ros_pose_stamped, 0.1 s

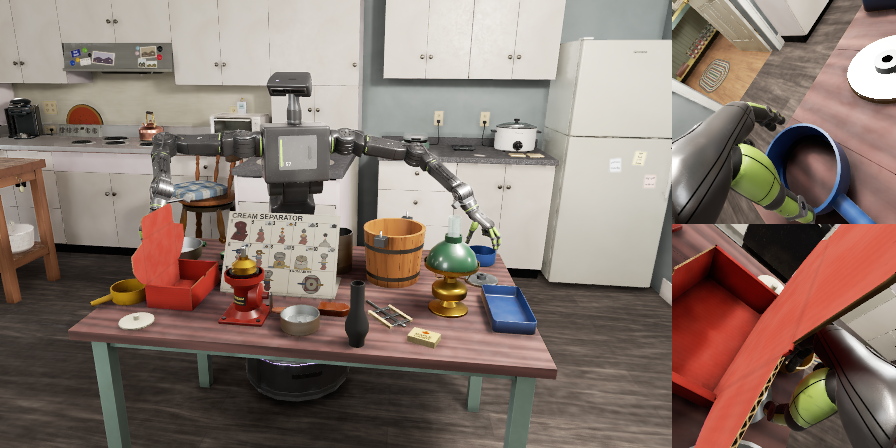R 383 -558 131, 0 1 -100, 92 -38 0, 44, tips 15 17 125, 24 76 125, 6 76 125, -10 40 66, -22 38 59. L 467 683 80, 0 1 -100, -77 -63 -1, 96, tips 15 12 123, 24 -106 124, 6 -106 125, -10 -40 66, -21 -39 60. Base. Camera 2152 -345 748, -93 23 -30, 24 97 1
right_pose: {position: {x: 0.3825, y: -0.5584, z: 0.1311}, orientation: {x: -0.831, y: -0.557, z: -0.002, w: 0.003}}
right_gripper: {position: 0.0441}
right_thumb: {thumb_x: 0.0149, thumb_y: 0.0170, thumb_z: 0.1245}
right_index: {index_x: 0.0241, index_y: 0.0764, index_z: 0.1255}
right_middle: {middle_x: 0.0065, middle_y: 0.0759, middle_z: 0.1252}
right_ring: {ring_x: -0.0102, ring_y: 0.0400, ring_z: 0.0657}
right_little: {little_x: -0.0216, little_y: 0.0384, little_z: 0.0592}
left_pose: {position: {x: 0.4666, y: 0.6832, z: 0.0799}, orientation: {x: -0.904, y: 0.428, z: 0.001, w: 0.005}}
left_gripper: {position: 0.0960}
left_thumb: {thumb_x: 0.0150, thumb_y: 0.0122, thumb_z: 0.1229}
left_index: {index_x: 0.0240, index_y: -0.1057, index_z: 0.1240}
left_middle: {middle_x: 0.0058, middle_y: -0.1062, middle_z: 0.1253}
left_ring: {ring_x: -0.0102, ring_y: -0.0401, ring_z: 0.0657}
left_little: {little_x: -0.0212, little_y: -0.0390, little_z: 0.0597}
base: {forward: 0.0000, left: 0.0000, turn_left: 0.000}

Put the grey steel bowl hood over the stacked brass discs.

right_pose: {position: {x: 0.3828, y: -0.5580, z: 0.0997}, orientation: {x: -0.831, y: -0.557, z: -0.003, w: 0.001}}
right_gripper: {position: 0.0438}
right_thumb: {thumb_x: 0.0150, thumb_y: 0.0171, thumb_z: 0.1245}
right_ring: {ring_x: -0.0102, ring_y: 0.0399, ring_z: 0.0657}
right_little: {little_x: -0.0213, little_y: 0.0385, little_z: 0.0593}
left_pose: {position: {x: 0.4664, y: 0.6832, z: 0.0799}, orientation: {x: -0.904, y: 0.428, z: 0.001, w: 0.005}}
left_thumb: {thumb_x: 0.0151, thumb_y: 0.0121, thumb_z: 0.1230}
left_index: {index_x: 0.0239, index_y: -0.1059, index_z: 0.1239}
left_middle: {middle_x: 0.0058, middle_y: -0.1063, middle_z: 0.1253}
left_ring: {ring_x: -0.0103, ring_y: -0.0407, ring_z: 0.0649}
left_little: {little_x: -0.0215, little_y: -0.0391, little_z: 0.0598}
